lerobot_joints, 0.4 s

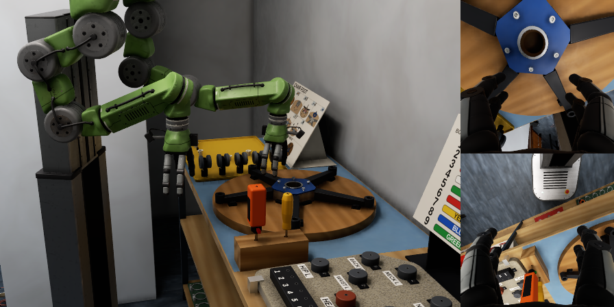R joints -5 -68 71 109 119 149 34, 267 -181 219, 0 0 -100, 0 100 0, 126, tips 18 -74 147, 18 74 147, -18 74 147, -18 -74 147. L joints 0 -13 68 42 44 -126 124, 493 201 136, -6 0 -100, -18 -98 1, 104, tips 19 60 147, 18 -60 147, -18 -60 147, -18 60 147. Torso joints 828. Base. Camera 629 -1594 782, -15 94 -32, 99 15 -1
{"right_j1.pos": -5.1, "right_j2.pos": -67.6, "right_j3.pos": 71.3, "right_j4.pos": 109.3, "right_j5.pos": 118.9, "right_j6.pos": 149.1, "right_j7.pos": 34.0, "right_grip.pos": 100, "right_thumb_x.pos": 18.4, "right_thumb_y.pos": -73.8, "right_thumb_z.pos": 146.7, "right_index_x.pos": 18.4, "right_index_y.pos": 73.7, "right_index_z.pos": 146.7, "right_middle_x.pos": -18.4, "right_middle_y.pos": 73.7, "right_middle_z.pos": 146.7, "right_ring_x.pos": -18.4, "right_ring_y.pos": -73.7, "right_ring_z.pos": 146.7, "left_j1.pos": 0.4, "left_j2.pos": -13.3, "left_j3.pos": 68.5, "left_j4.pos": 42.4, "left_j5.pos": 44.3, "left_j6.pos": -125.7, "left_j7.pos": 123.6, "left_grip.pos": 82, "left_thumb_x.pos": 18.6, "left_thumb_y.pos": 59.8, "left_thumb_z.pos": 147.2, "left_index_x.pos": 18.4, "left_index_y.pos": -59.7, "left_index_z.pos": 146.8, "left_middle_x.pos": -18.4, "left_middle_y.pos": -60.4, "left_middle_z.pos": 147.1, "left_ring_x.pos": -18.4, "left_ring_y.pos": 59.6, "left_ring_z.pos": 147.0, "t1.pos": 827.9, "forward.pos": 0.0, "left.pos": 0.0, "turn_left.pos": 0.0}

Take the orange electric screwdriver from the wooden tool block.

{"right_j1.pos": -5.0, "right_j2.pos": -67.4, "right_j3.pos": 71.1, "right_j4.pos": 109.4, "right_j5.pos": 119.1, "right_j6.pos": 148.9, "right_j7.pos": 34.1, "right_grip.pos": 100, "right_thumb_x.pos": 18.4, "right_thumb_y.pos": -73.8, "right_thumb_z.pos": 146.7, "right_index_x.pos": 18.4, "right_index_y.pos": 73.6, "right_index_z.pos": 146.7, "right_middle_x.pos": -18.4, "right_middle_y.pos": 73.6, "right_middle_z.pos": 146.7, "right_ring_x.pos": -18.4, "right_ring_y.pos": -73.6, "right_ring_z.pos": 146.7, "left_j1.pos": -10.0, "left_j2.pos": -8.6, "left_j3.pos": 73.7, "left_j4.pos": 40.2, "left_j5.pos": 53.9, "left_j6.pos": -140.7, "left_j7.pos": 114.6, "left_grip.pos": 61, "left_thumb_x.pos": 18.6, "left_thumb_y.pos": 50.1, "left_thumb_z.pos": 147.2, "left_index_x.pos": 18.4, "left_index_y.pos": -41.1, "left_index_z.pos": 146.8, "left_middle_x.pos": -18.4, "left_middle_y.pos": -42.5, "left_middle_z.pos": 147.0, "left_ring_x.pos": -18.4, "left_ring_y.pos": 41.5, "left_ring_z.pos": 147.0, "t1.pos": 828.8, "forward.pos": 0.1, "left.pos": -0.1, "turn_left.pos": 0.0}
